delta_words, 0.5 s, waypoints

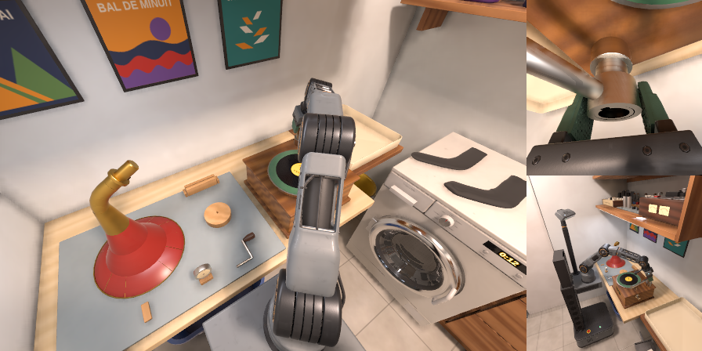R 157 483 738, -9 92 37, -96 1 -26, 56. Base. Camera 714, 0 72 69, 100 0 0

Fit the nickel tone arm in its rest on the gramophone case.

R down 12 tipaway 0 close 10 B500500500
